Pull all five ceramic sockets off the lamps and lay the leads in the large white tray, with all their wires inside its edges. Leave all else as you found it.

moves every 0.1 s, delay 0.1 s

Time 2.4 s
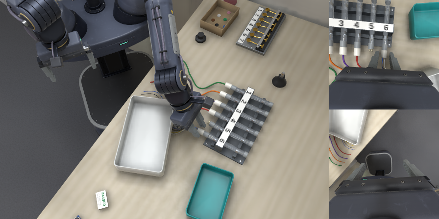C561 R424675381500600500406500466110e365599429 L516718350536591477447500415030e486624431

hold
hold
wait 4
L499498502
hold
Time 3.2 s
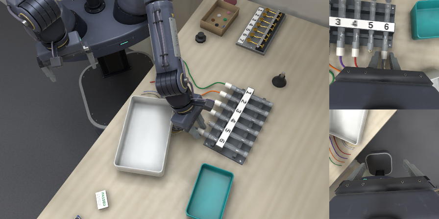C561 R424675381500600500406500466110e364599429 L517720350536591477447500415030e486626430

hold
hold
L500500501500500500470
hold
L500499501
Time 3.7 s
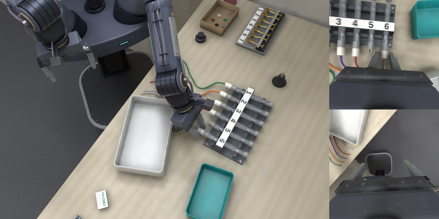C561 R424675381500600500406500466110e364599429 L517720350536591477447500415030e486626430

hold
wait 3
L497499503
L493499506
L488499509
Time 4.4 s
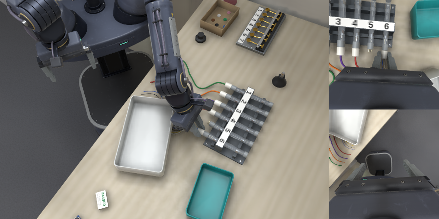C561 R424675381500600500406500466110e365599429 L517720350536590477447500415017e486625430

L484497511
L483491512501503501500
L487482508500508500500
L491469504500512500500
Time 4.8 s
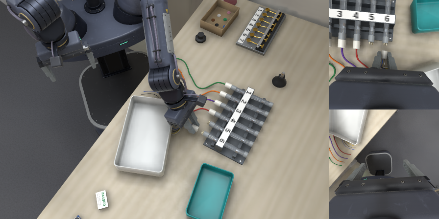C561 R424675381500600500406500466110e364599429 L511719353536591477445500416017e484622432

L495457501500515500500
L498449500500517500500
L498446499500518500500
L497444498500519500500
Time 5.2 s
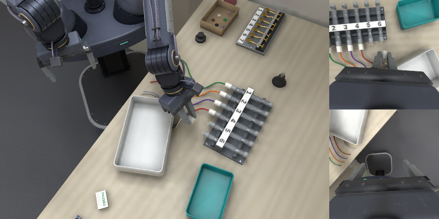C561 R424675381500600500406500466110e365599429 L509700354529590469427500432017e489612444

L498446499500518500500
L498444499500518500500
L497446499500518500500
L496446499500518500500
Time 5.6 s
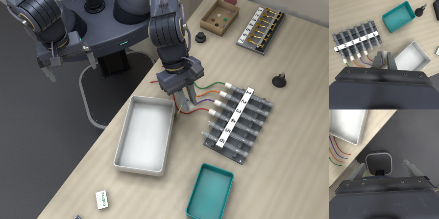C561 R424675381500600500406500466110e365599429 L508680353521590463413500450017e493608451

L495446500500518500500
L492445500500519500500
L486448500500519500500
L478450500500518500500
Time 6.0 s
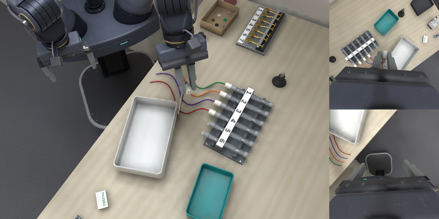C561 R424675381500600500406500466110e365599429 L505655353510591459402500478017e496607455

L470457500500518500500
L463468500500517500500
L461478501500515500500
L464487501500512500500
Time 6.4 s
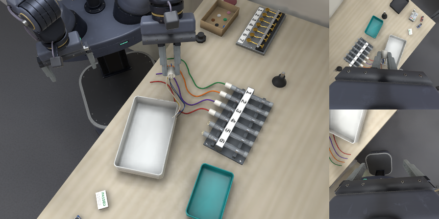C561 R424675381500600500406500466110e365599429 L492639352499591458400500503017e493607453

L470494501500510500500
L477499501500508500500
L483500501500506500500
L491500501
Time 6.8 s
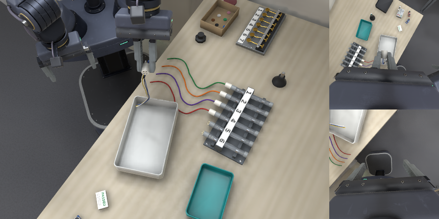C561 R424675381500600500406500466110e365599429 L482637352494591458401500515017e491607452

hold
L500499502
hold
hold
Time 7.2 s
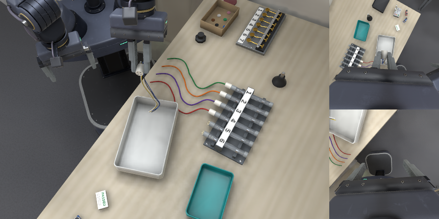C561 R424675381500600500406500466110e365599429 L479637352493591458402500518017e490607451

L500499501
hold
hold
hold
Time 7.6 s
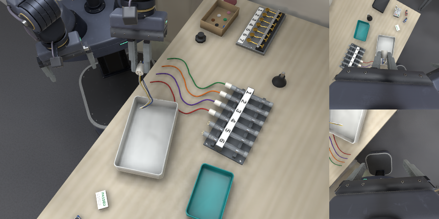C561 R424675381500600500406500466110e365599429 L479637352493591458402500518017e490607451

hold
hold
hold
hold
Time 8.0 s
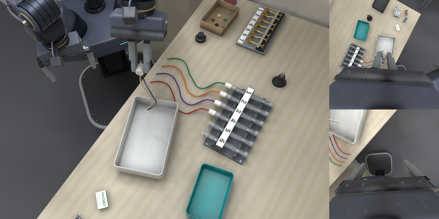C561 R424675381500600500406500466110e365599429 L479637352493591458402500518017e490607451

hold
hold
hold
hold
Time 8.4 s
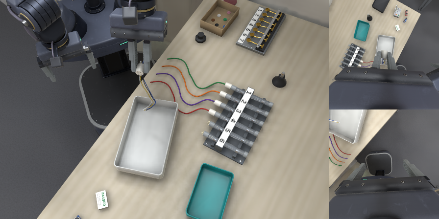C561 R424675381500600500406500466110e365599429 L479637352493591458402500518017e490607451

hold
hold
hold
hold
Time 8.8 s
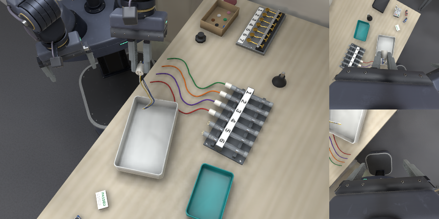C561 R424675381500600500406500466110e365599429 L479637352493591458402500518017e490607451

hold
hold
hold
hold
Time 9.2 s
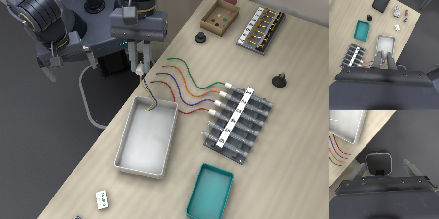C561 R424675381500600500406500466110e365599429 L479637352493591458402500518017e490607451

hold
hold
hold
hold
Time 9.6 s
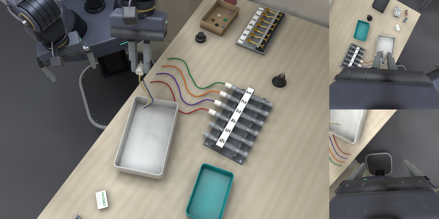C561 R424675381500600500406500466110e365599429 L479637352493591458402500518017e490607451

hold
hold
L500514498
L501531495500501500500
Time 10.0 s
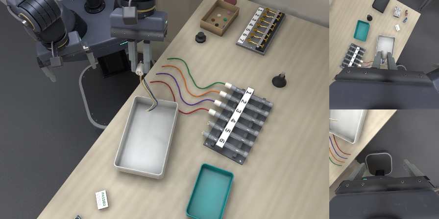C561 R424675381500600500406500466110e365599429 L479637352493591458402500518017e490607451

L502546490
L502551487
L500555482500501500500e508514484
L499554478
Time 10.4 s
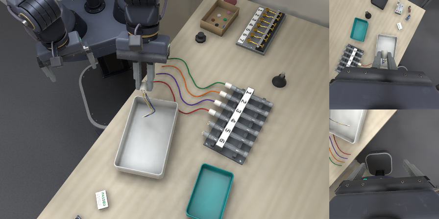C561 R424675381500600500406500466110e365599429 L480654348492591459402500519017e493609450

L498551475499501500500
L497551474499501500500
L497552473
L498552474500501500500
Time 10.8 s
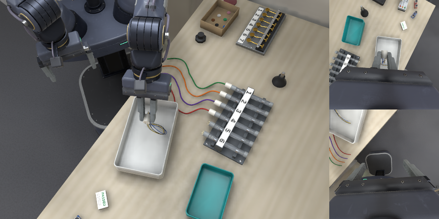C561 R424675381500600500406500466110e365599429 L479679336492591459402500520017e493620437

L498552478500502500500
L498554481
L498555484
L498554487499500500500
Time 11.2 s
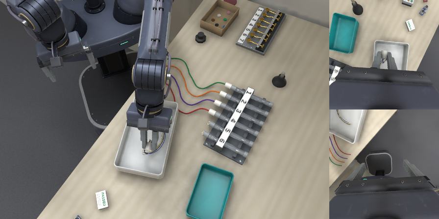C561 R424675381500600500406500466110e365599429 L478698328491591460403500522017e493630428

L498547491
L499536495
L500524498
L500514500500500500510
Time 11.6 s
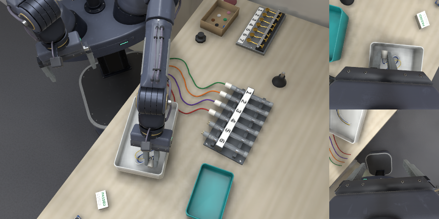C561 R424675381500600500406500466110e364599429 L478720323491591459403500522017e492642421

L500506501
hold
hold
hold
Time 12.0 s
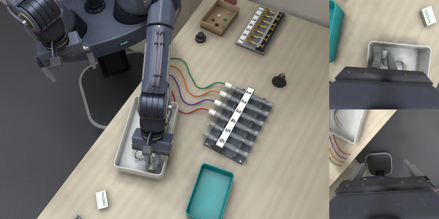C561 R424675381500600500406500466110e364599429 L478723323491591459403500522017e492643421

hold
hold
hold
L501486502499494500500
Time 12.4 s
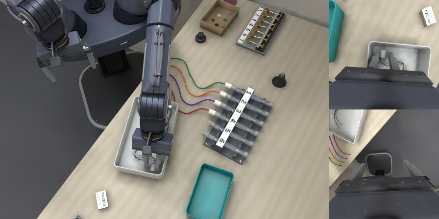C561 R424675381500600500406500466110e364599429 L478722323491591459403500522027e492643421

L502472504499487500503
L505461508500483500500
L510463512501481500500
L519470519500480500500
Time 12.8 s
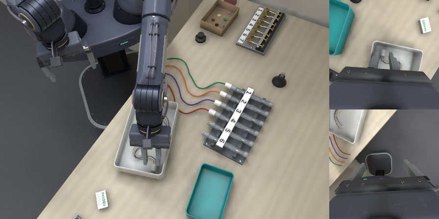C561 R424675381500600500406500466110e364599429 L479713324497591458400500508027e489636424

L527482526500480500500
L532491531500480500500
L533496532500480500500
L533499532500480500500
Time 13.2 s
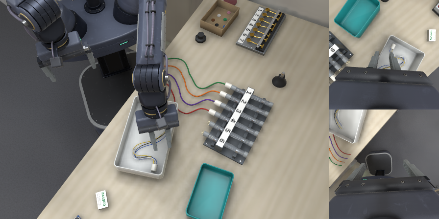C561 R424675381500600500406500466110e365599429 L490705335510590459403500476030e488621434

L534499533500480500500
L533500533501480500500
L533500532501480500500
L533500532500480500500
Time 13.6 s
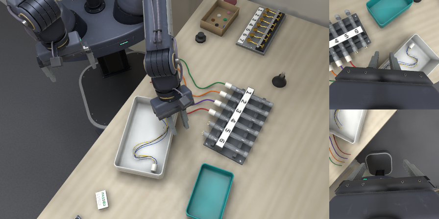C561 R424675381500600500406500466110e365599429 L502705347520591463412499452030e487616439

L532501532500481499500
L532503532500480499500e502493509
L533507531501480500500e503497505
L529514525501481500500e501502497
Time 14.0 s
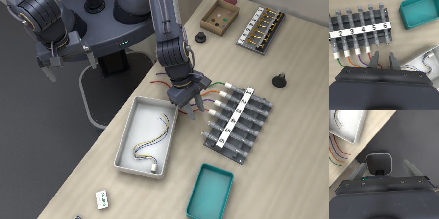C561 R424675381500600500406500466110e365599429 L516705360530590470429500429030e487611444

L523521518500484500500e498508490
L515525509500490500500
L508525502
L504519499
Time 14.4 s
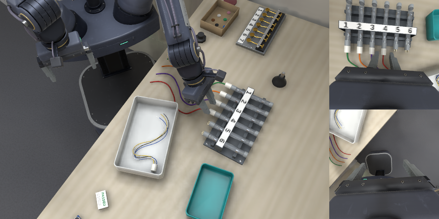C561 R424675381500600500406500466110e365599429 L526714368536591477447500415030e487614442

L502514499
L501507500
hold
L500499500
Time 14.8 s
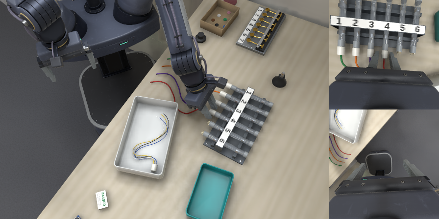C561 R424675381500600500406500466110e365599429 L527720367536591478447500415030e487617438

hold
L500500501500500500470
hold
hold
hold
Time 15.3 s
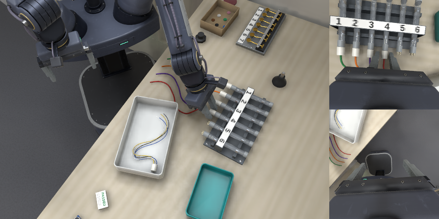C561 R424675381500600500406500466110e364599429 L527720367536591478447500415020e487617438

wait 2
L499499502
L497499503
L493499506
L488499509
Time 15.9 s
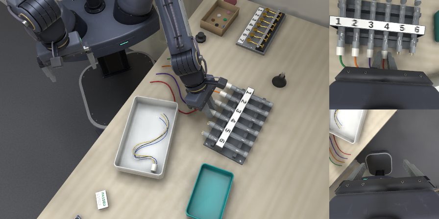C561 R425675381500600500406500466110e364599429 L527720367536590477447500415017e487617438

L484498511
L482493512500504500500
L483486509500508500500
L482473509500512500500
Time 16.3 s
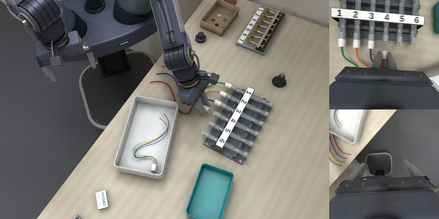C561 R424675381500600500406500466110e364599429 L521719371535590476444500417017e484614440

L482461508500515500500
L481452508500517500500
L480448508501519500500
L480446508501519500500
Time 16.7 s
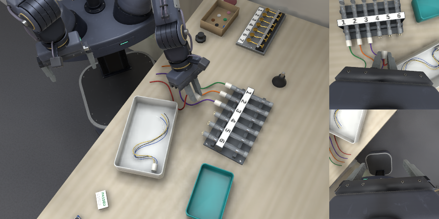C561 R424675381500600500406500466110e365599429 L513702374529590469427500431017e486605454

L481446508500519501500
L480447507500519501500
L480447506500519500500
L478448501500519500500
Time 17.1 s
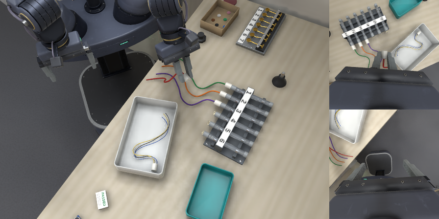C561 R424675381500600500406500466110e365599429 L505680377519591462411500454017e491599470

L476447496500520500500
L475451488500520500500
L473454480500520500500
L473462470500519500500
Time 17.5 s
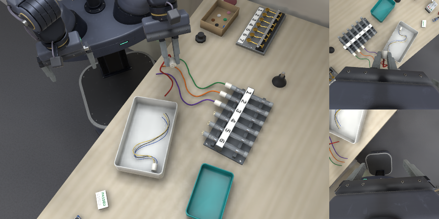C561 R424675381500600500406500466110e365599429 L496659374508591458402500481017e493597477

L473469462500519500500
L477480459500517500500
L481489461500515500500
L485494466499513500500
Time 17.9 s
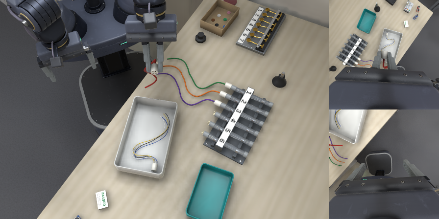C561 R424675381500600500406500466110e365599429 L485648358497591459400500507017e491601463

L489497472499511500500
L492499479499508500500
L494500485500506500500
L497499492
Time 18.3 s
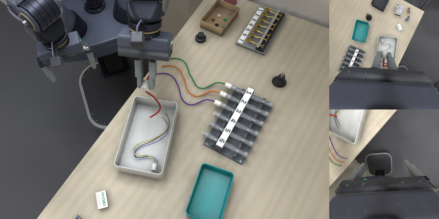C561 R424675381500600500406500466110e365599429 L481647346491591459402500522017e488610447

L499499498
hold
hold
hold
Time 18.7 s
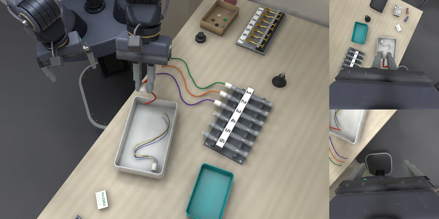C561 R424675381500600500406500466110e364599429 L480647345491591459403500523017e488610446

hold
L501500502
hold
hold
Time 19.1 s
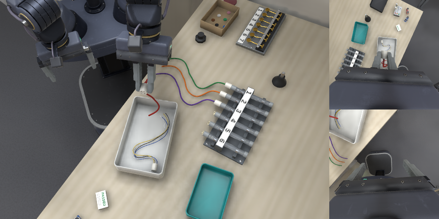C561 R424675381500600500406500466110e365599429 L481647345491591459403500523017e488610446

hold
hold
hold
hold
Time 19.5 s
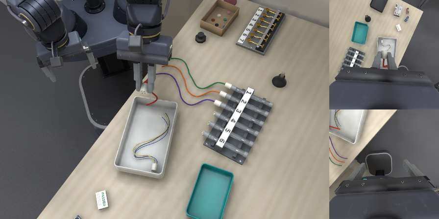C561 R424675381500600500406500466110e365599429 L481647345491591459403500523017e488610446

hold
hold
hold
hold
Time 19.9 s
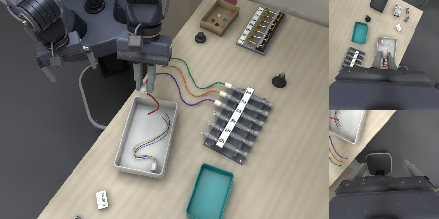C561 R424675381500600500406500466110e365599429 L481647345491591459403500523017e488610446

hold
hold
hold
hold
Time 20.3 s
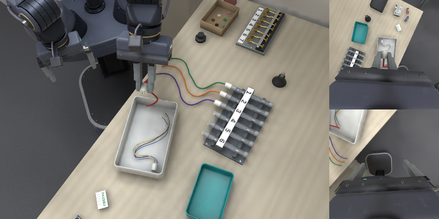C561 R424675381500600500406500466110e365599429 L481647345491591459403500523017e488610446

hold
hold
hold
hold
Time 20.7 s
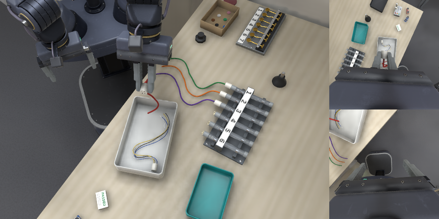C561 R424675381500600500406500466110e365599429 L481647345491591459403500523017e488610446

hold
hold
hold
hold
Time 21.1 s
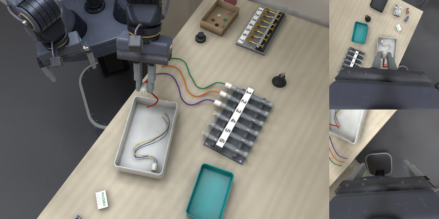C561 R424675381500600500406500466110e365599429 L481647345491591459403500523017e488610446

hold
hold
hold
hold
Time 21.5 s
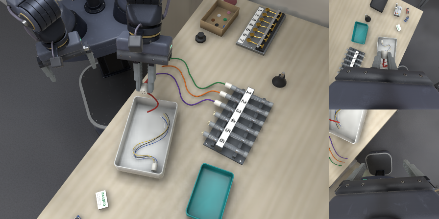C561 R424675381500600500406500466110e365599429 L481647345491591459403500523017e488610446

hold
hold
hold
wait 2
L499515499
